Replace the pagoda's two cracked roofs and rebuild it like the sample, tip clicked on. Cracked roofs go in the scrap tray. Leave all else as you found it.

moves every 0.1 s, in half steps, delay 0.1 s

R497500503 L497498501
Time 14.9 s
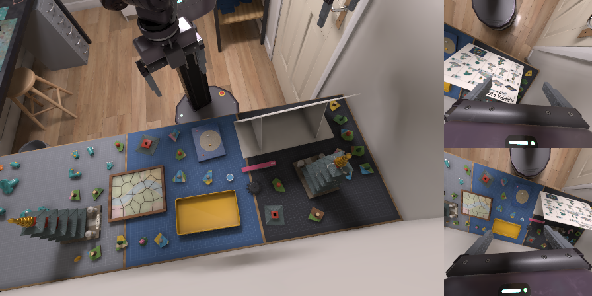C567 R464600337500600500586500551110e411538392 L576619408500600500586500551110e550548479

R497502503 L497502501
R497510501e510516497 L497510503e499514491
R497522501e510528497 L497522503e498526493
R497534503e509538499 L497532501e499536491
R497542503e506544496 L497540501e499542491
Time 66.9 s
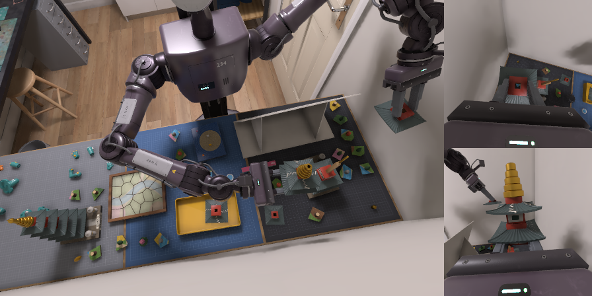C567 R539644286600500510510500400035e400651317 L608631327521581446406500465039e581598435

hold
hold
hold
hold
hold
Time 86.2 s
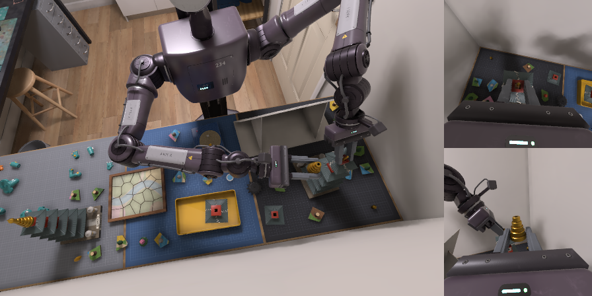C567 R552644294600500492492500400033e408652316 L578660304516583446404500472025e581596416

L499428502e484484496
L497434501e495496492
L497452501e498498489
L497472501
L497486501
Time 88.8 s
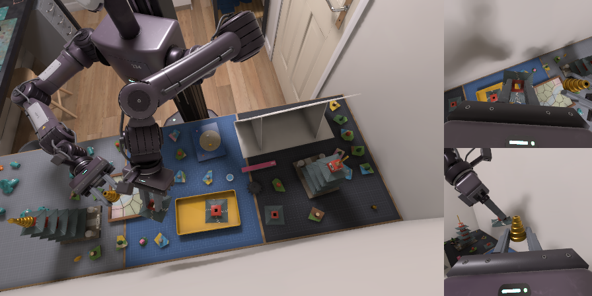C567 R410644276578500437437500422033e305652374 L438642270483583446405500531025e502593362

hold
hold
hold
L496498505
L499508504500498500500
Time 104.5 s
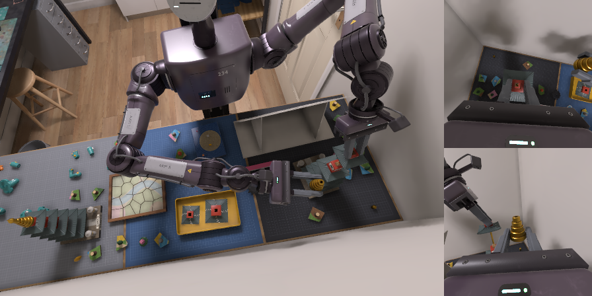C567 R551644282599500490490500401033e409652307 L578648304514588455404500472025e581592410

L497526503
L499532504
L497540503
L497544501
L497544501
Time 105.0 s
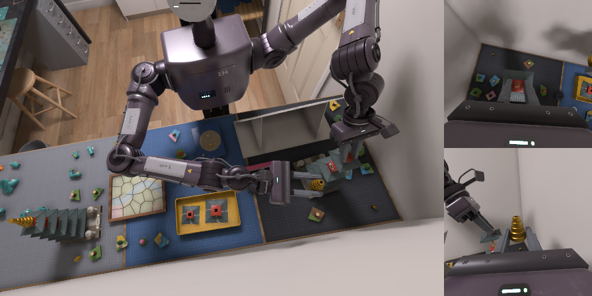C567 R551644282599500490490500401033e409652307 L578656304513588455404500472025e583595410

L497542503
L497530503
L499518502500500500513
L497512501
L497508503
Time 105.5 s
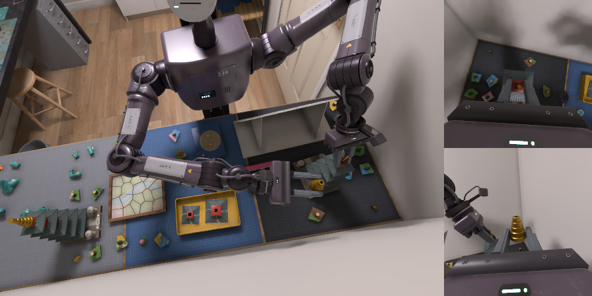C567 R551644282599500490490500401033e408652307 L578666304513588455404500472025e586598409

L497504503
hold
hold
hold
R504498508500498500500 L497486508
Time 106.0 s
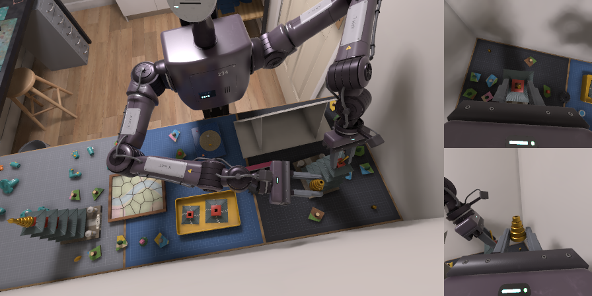C567 R551644282599500490490500401033e408652307 L578668304513588455404500472038e586598408

R512498513500494500500 L494472515
R521498523500490500500 L491454524
R528498529500488500500 L491442531
R532498533498488499500 L501446532496500499500
R533498531498486499500 L519460530492500497500
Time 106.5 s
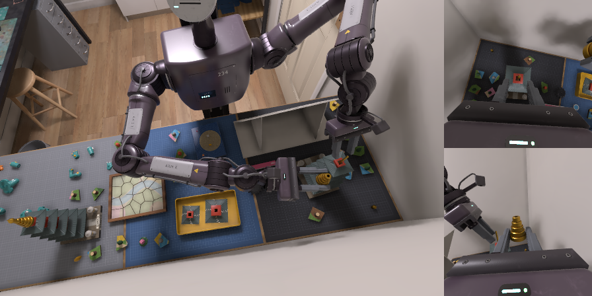C567 R558644288600500499499500400033e415652307 L577656310514587454404500472038e585597416

R536498530500486500500 L550480527489500496500
R536500530500486500500 L574494525485500494500e539568544
R535500532501486498500 L583500524481500495500e545588545
R534498534501486498500 L577502522481500495500e531580543
R532498533500486500500 L553502518487500495500e510544536
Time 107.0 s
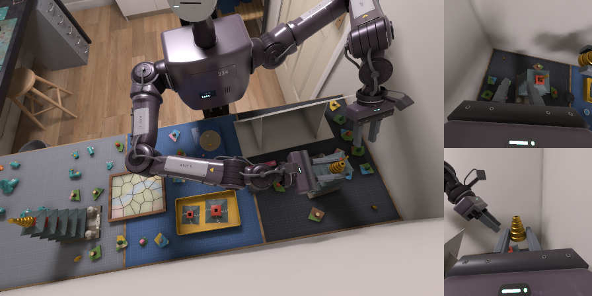C567 R569645296599500513513500401033e426652307 L597654317516579441404499472038e594616429

R529498532500486500500 L530500511493500495500e502520524
R529496530500486500500 L512498507
R532498529500486500500
R530502528498488499500
R523508525499492497500
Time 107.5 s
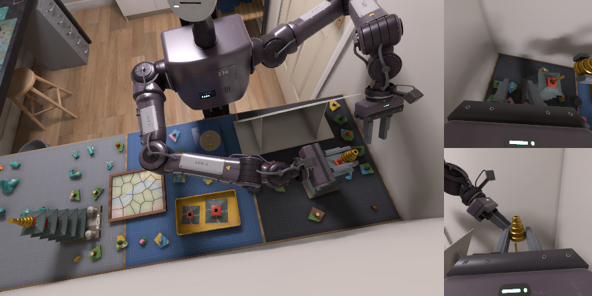C567 R579645304597500526526500403033e437650309 L601655318518577439404500472038e594619432

R512510515501494498500 L497498503498500499500
R502512507
R499506502
hold
R497498503
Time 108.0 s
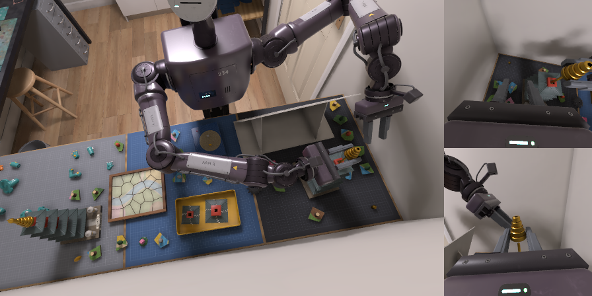C567 R581648306596500528528500404033e439652309 L601655318518576438404500472038e594619433

hold
hold
R497502501
R497508503
R497514503
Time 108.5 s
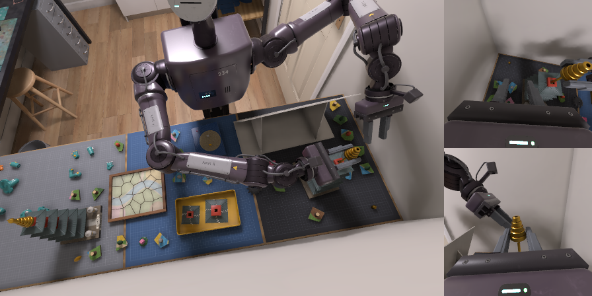C567 R581649306596500528528500404033e439652309 L601655318518576438404500472038e594619433

R495520502
R496524500
R497528501
R497540503
R497546503
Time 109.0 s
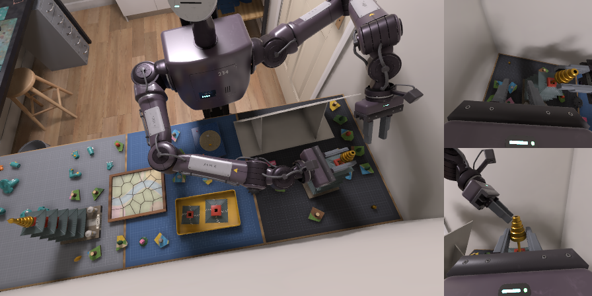C567 R581656306596500528528500404033e439655310 L601655318518576438404500472038e594619433

R497536501
R497524501500500500517
R497514503
R497508503
R497504501
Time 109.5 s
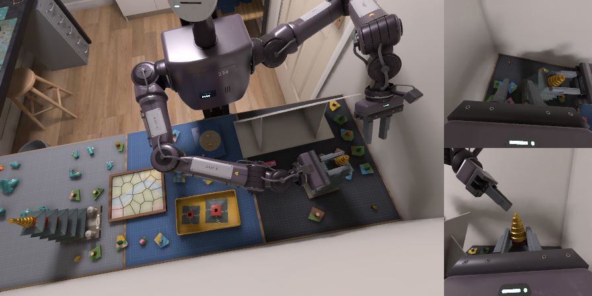C567 R581665306596500528528500404033e439660310 L601655318518576438404500472038e594619433

hold
hold
hold
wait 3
R489498500 L502502494500498500494
R480498497 L508510484
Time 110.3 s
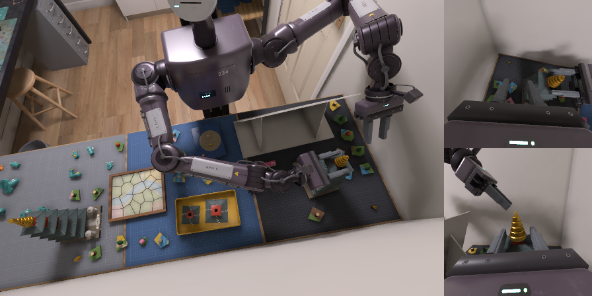C567 R581665306596500528528500404050e439660311 L601655318518576438404500472038e594619433

R463498491 L519522466
R449498488 L529532451498498499500
R441496487 L536538439
R440494489500502500500 L540542432498498499500
R453494493500504500500 L542546428496498499500
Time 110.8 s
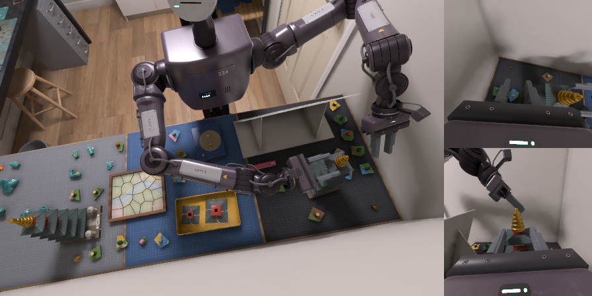C567 R570665303596500528528500404050e429660308 L608662307519576438404500470032e596616424

R470494500 L542546428496498499500
L543546429
R495496502 L541548430496498499500
L536560439
R497498501 L529572451498498499500
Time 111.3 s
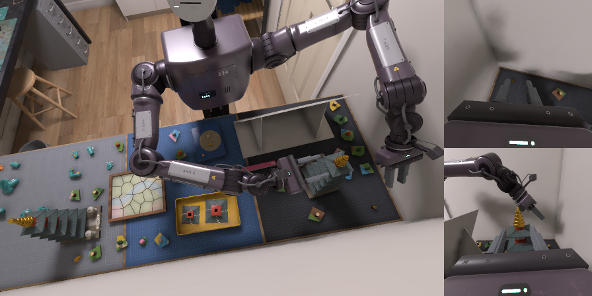C567 R564664302596500526526500404050e422660308 L621678285521575437405500468032e595612400

L516582469498498499500
L505588487
L501584498
L499572504
L499550504
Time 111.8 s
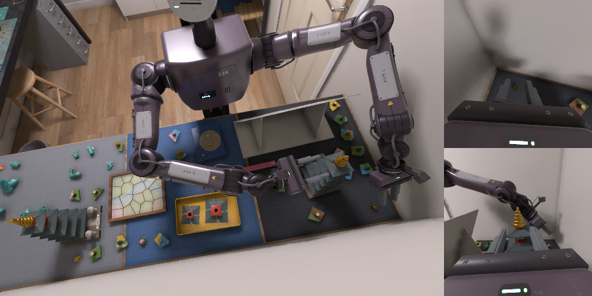C567 R564664302596500526526500404050e422660308 L625699278521575437405500468032e596618391

L497530503
L497510503
L497500503
hold
hold
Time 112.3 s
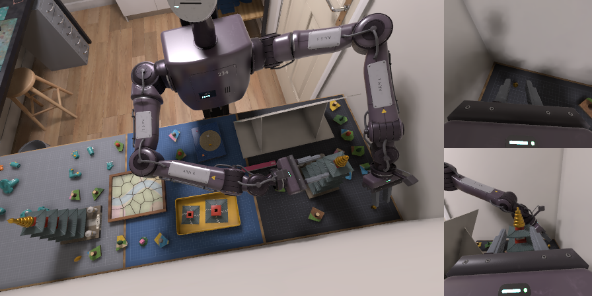C567 R564664302596500526526500404050e422660308 L625707278521575437405500468032e597620389

hold
hold
R497500501
L497496501
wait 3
L500506500
L503516499
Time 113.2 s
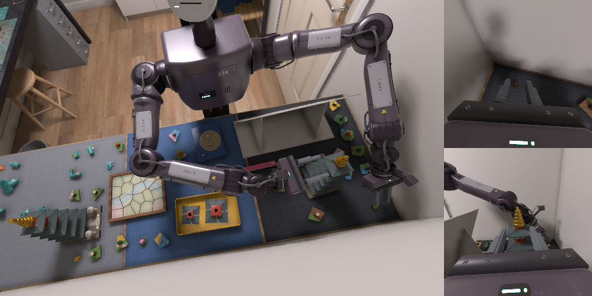C567 R564664302596500526526500404050e422660308 L625708278521575437405500468032e597621389

L504530495
L505538491
L505536493
L502526494
L501520496
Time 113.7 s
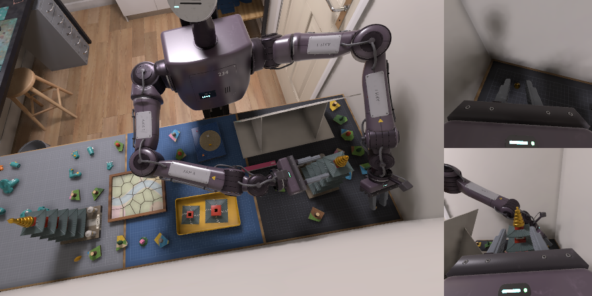C567 R564665302596500526526500404050e422660308 L627717276521575437405500468032e596625383

L501518498500500500468
L501514498
L499510497
L497506501
hold
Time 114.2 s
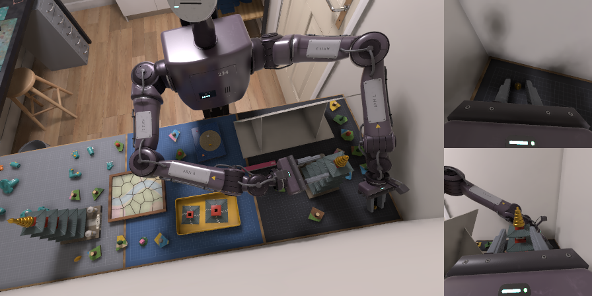C567 R564665302596500526526500404050e422660308 L627722275521575437405500468023e596627381

hold
hold
hold
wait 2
L497486501
L497472503
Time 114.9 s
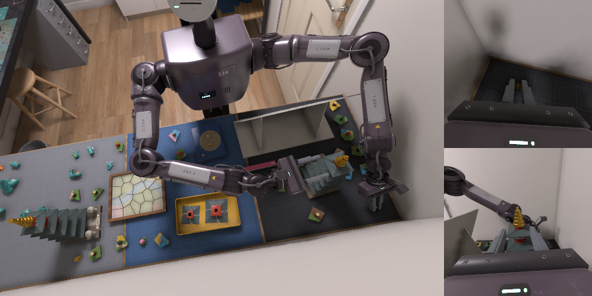C567 R564665302596500526526500404050e422660308 L627721275521575437405500468013e596626381

L493456506
L491442514
L488420521e503472539
L483404528e503470550
L482398536e503472556
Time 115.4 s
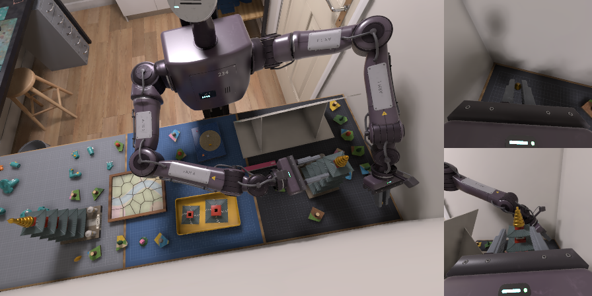C567 R564665302596500526526500404050e422660308 L625703279521574437405500468013e597619392

L482400542
L479402546501502498500
L474404548501508498500
L462406546500518500500
L452410544502526501500
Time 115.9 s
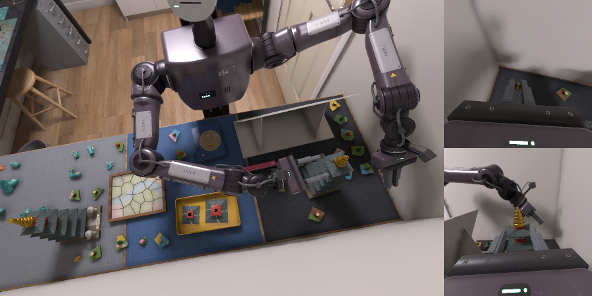C567 R564664302596500526526500404050e422660308 L618676291517574435403500475013e597615411

L447416540502532501500
L444420537500536500500
L442424536500538500500
L441426538502538501500
L442432536502534501500
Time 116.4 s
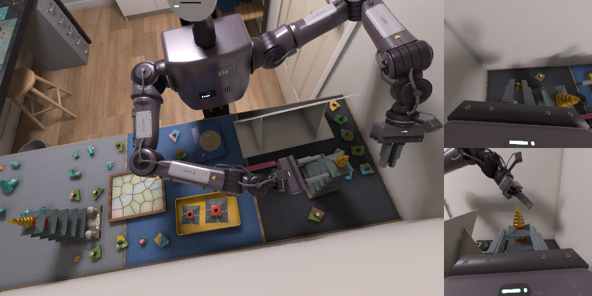C567 R564664302596500526526500404050e422660308 L603655301495574433400500507013e595614422

L441444532500528500500
L439468526500518500500
L437490521500508500500
L434502518
L436506517500502500500
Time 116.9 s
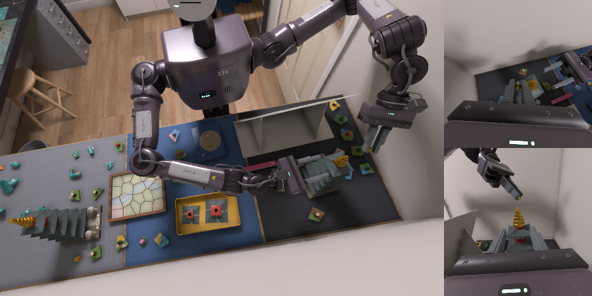C567 R564664302596500526526500404050e422660308 L588648307486574435402500522013e594614426

L450506514
L464504510
L481502506
hold
hold
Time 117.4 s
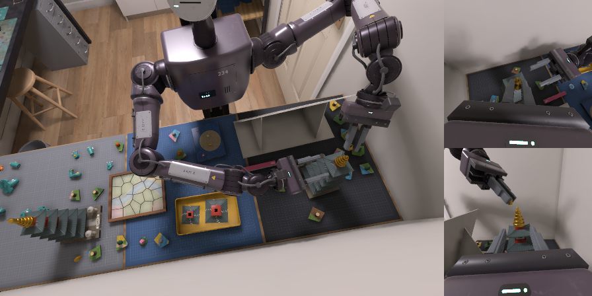C567 R564665302596500526526500404050e422660308 L579649309485574435402500522013e595616428

hold
L495498496
L495498490
R497498501 L495498485
L494500483
L494498483
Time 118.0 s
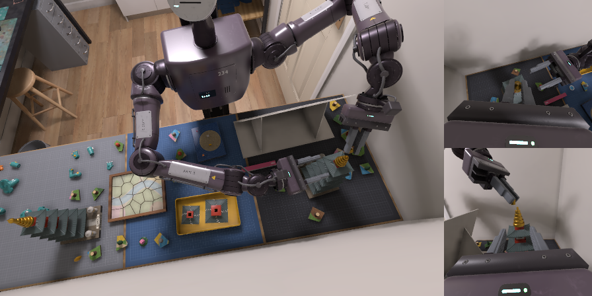C567 R564664302596500526526500404050e422660308 L578649306485575435403500522013e594614426

L494498487499500502500
L496498494
hold
L497500503
L497502503
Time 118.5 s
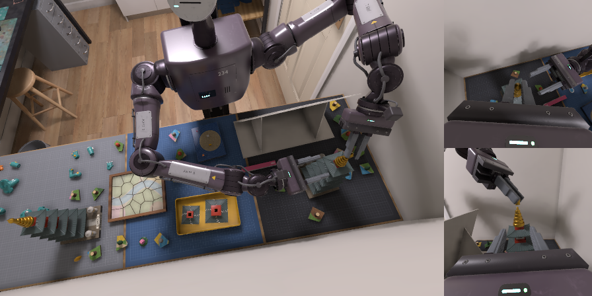C567 R564664302596500526526500404050e422660308 L578650303484574435403499522013e594612424

L497506501
L497510501
L499510504
L500514504
L500518504
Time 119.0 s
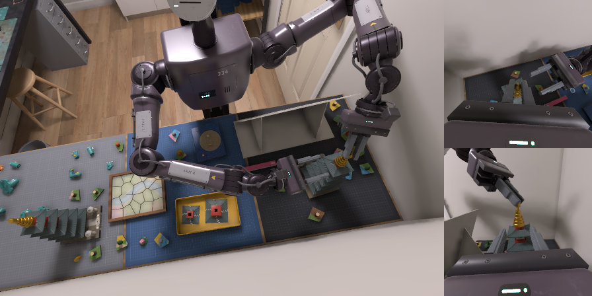C567 R563664302596500526526500404050e422660308 L577651303485573434403500522013e594614424

L502524505
L502530505
L502532505
hold
hold
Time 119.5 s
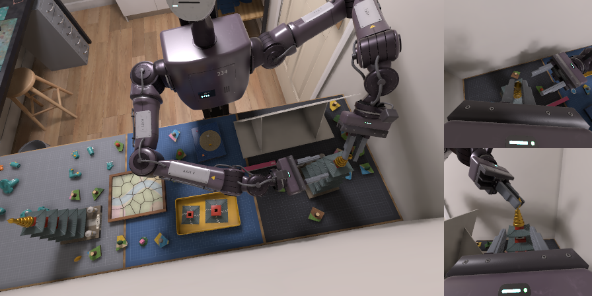C567 R563665302596500526526500404050e422660308 L578653303484573433403499523014e595616424

hold
hold
L500510504
L499506504
L499502502
L497500501
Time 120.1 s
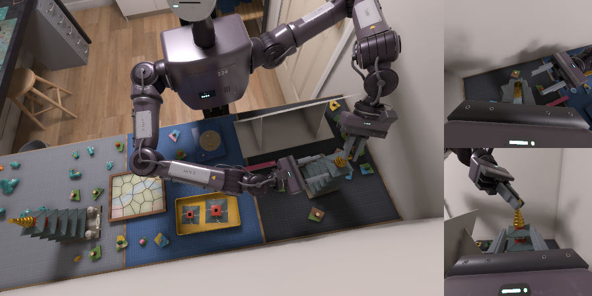C567 R564665302596500526526500404050e422660308 L578653303484574434403499523014e595614424

L497498501
hold
hold
L499498502501500498509
hold
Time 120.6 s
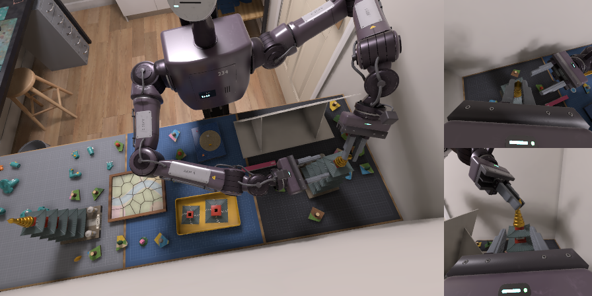C567 R564664302596500526526500404050e422660308 L577653303484574435403499522014e594614423

hold
hold
L499498504
hold
L500496506
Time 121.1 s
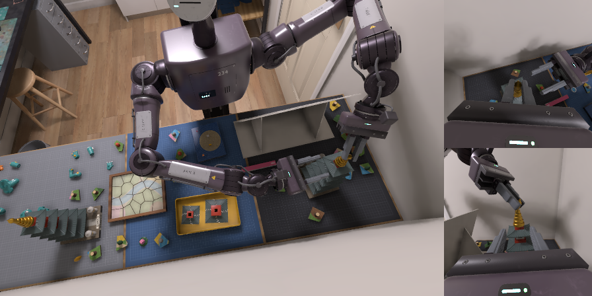C567 R564664302596500526526500404050e422660308 L578653303485575435403500522015e594613423

L499496508
L499496508
hold
L498498506500498500509
L498498506
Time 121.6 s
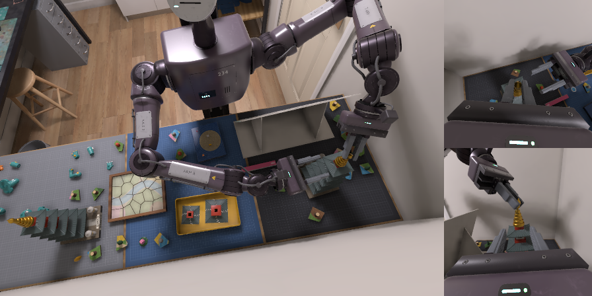C567 R564664302596500526526500404050e422660308 L578653304485574435403499522015e594614424

L498498506500500500500
hold
hold
hold
hold
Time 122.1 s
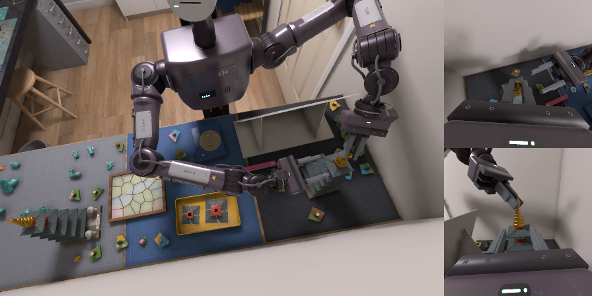C567 R564664302596500526526500404050e422660308 L578653304485574435402499522015e595614424

hold
hold
L497500503
hold
hold
L497500503500500500519
L497498501
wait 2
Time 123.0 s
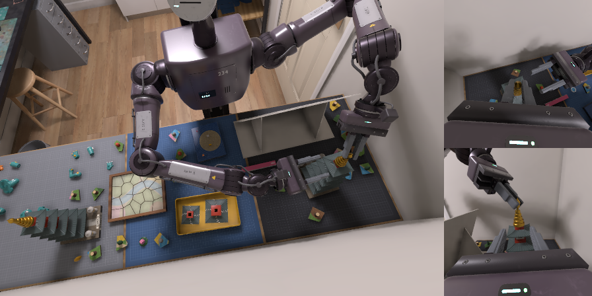C567 R564664302596500526526500404050e422660308 L578653304485574435402499522015e594614424

hold
L499496504
L498490510
R497496501500502500476 L499480519e500506504
R499484502 L503470531e500510513
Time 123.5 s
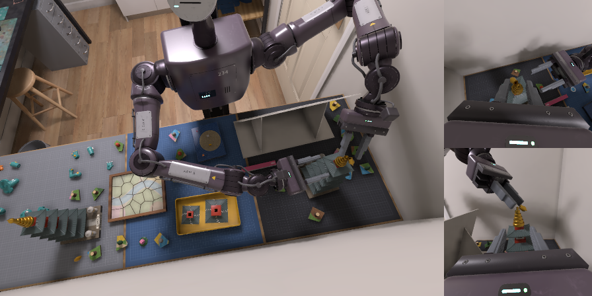C567 R564664302597500526526500403050e422660308 L578652305485574435402499522034e594614425

R503470503 L508464541e499512519
R509448505 L510458555
R513432505 L512452564
R519436505 L514452567
R527452508 L511454564e482496536
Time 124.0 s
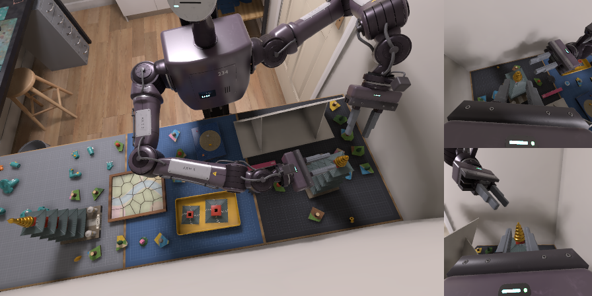C567 R567651303597500526526500403026e425654307 L582639320485574434402499522034e594621434

R534472511 L508466548e475480533
R537484509 L504478529e481482523
R539492510 L501488513e493492508
R538496512
R532498512
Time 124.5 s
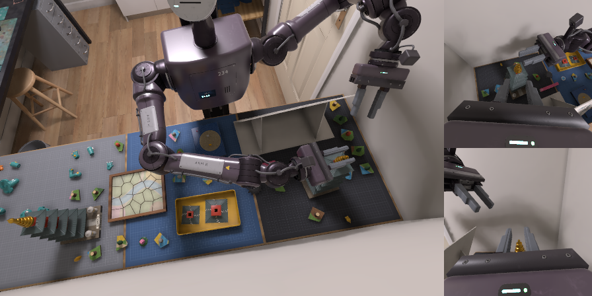C567 R577647305597500526526500403026e434652308 L583634327485574435402499522034e590618440

R523496508 L497498503
R511496506498500499500
hold
hold
hold
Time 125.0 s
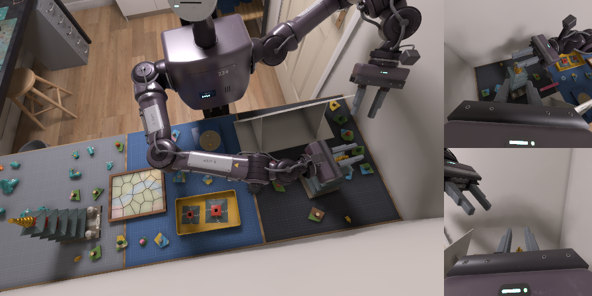C567 R582647306597500526526500403026e440651310 L583634328485574435402499522034e590618440

hold
hold
R485498499 L502506494500500500497
R472498496 L508514484503500499497
R455500490 L517528466
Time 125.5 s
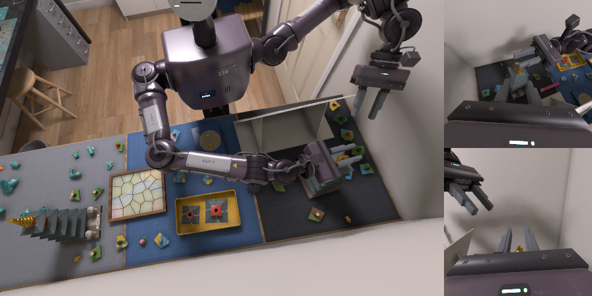C567 R580647306597500526526500403026e439651309 L584635326485574435402499522034e591618439

R444504486500500500474 L524542451503502499500
R439516486 L533552440503502499500
R445528488 L537558435503500499500
R458528493 L538560433503500499500
R472518496 L538558431503500497500
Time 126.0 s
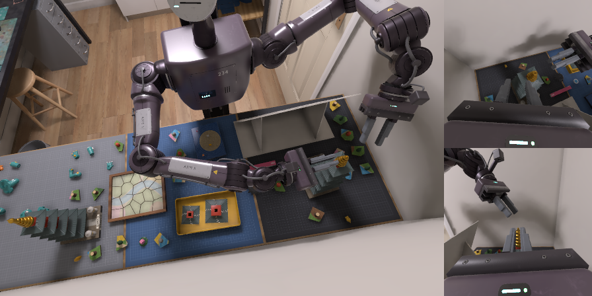C567 R566651302597500525525500403002e425654307 L593649311485577438403499523031e593614429

R485508499 L540558432503500497500
L538558433503500499500
L538558433503500499500
L534560431503500497500
L525566432
